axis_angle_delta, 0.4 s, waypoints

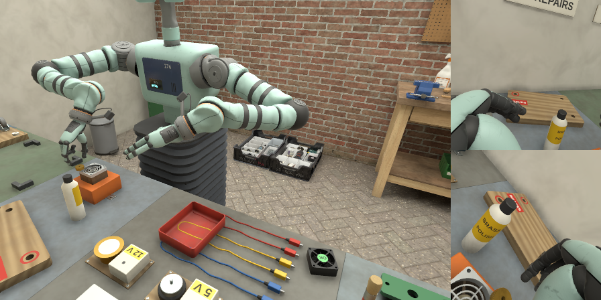R 480 -17 128, 0 -1 -100, 100 6 0, 23, tips 13 15 104, 13 64 105, 5 36 62. L 435 229 218, 0 -82 -58, -100 -1 0, 81, tips 13 10 103, 18 -89 104, 3 -89 105. Base. Camera 889 740 544, -78 -44 -45, -50 86 3

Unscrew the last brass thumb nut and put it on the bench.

right position: 0.0 0.2 0.0; rotation: 0.00 0.00 -1.00 33.6; gripper: 2.3; thumb: 0.0 0.0 0.0; index: 0.0 0.0 0.0; middle: 0.0 0.0 0.0
left position: 0.0 0.0 0.0; rotation: 0.98 -0.14 -0.15 0.1
base: 0.0 0.0 0.0
